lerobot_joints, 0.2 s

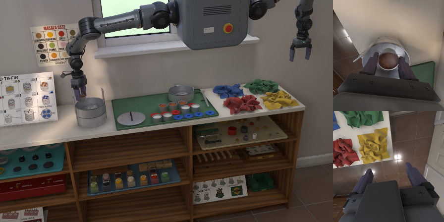R joints 14 123 -70 115 -31 12 96, 166 -627 1125, 0 0 -100, 0 -100 0, 94. L joints 20 86 -54 72 -57 6 -42, 292 689 1002, 0 0 -100, 88 -48 0, 55. Torso joints 638. Base. Camera -1623 566 1822, 87 -17 -45, -22 -98 -4
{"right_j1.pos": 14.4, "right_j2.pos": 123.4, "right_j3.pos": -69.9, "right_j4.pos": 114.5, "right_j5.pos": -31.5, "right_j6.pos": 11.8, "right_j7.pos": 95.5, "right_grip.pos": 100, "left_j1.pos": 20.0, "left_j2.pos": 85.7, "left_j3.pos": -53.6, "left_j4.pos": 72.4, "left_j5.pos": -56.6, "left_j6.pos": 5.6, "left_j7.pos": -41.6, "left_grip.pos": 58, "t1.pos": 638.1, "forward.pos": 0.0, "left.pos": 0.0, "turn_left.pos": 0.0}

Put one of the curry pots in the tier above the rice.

{"right_j1.pos": 14.4, "right_j2.pos": 123.4, "right_j3.pos": -69.9, "right_j4.pos": 114.5, "right_j5.pos": -31.5, "right_j6.pos": 11.9, "right_j7.pos": 95.5, "right_grip.pos": 100, "left_j1.pos": 19.8, "left_j2.pos": 84.4, "left_j3.pos": -53.8, "left_j4.pos": 71.0, "left_j5.pos": -56.1, "left_j6.pos": 5.3, "left_j7.pos": -42.3, "left_grip.pos": 48, "t1.pos": 638.1, "forward.pos": -0.1, "left.pos": 0.2, "turn_left.pos": 0.0}
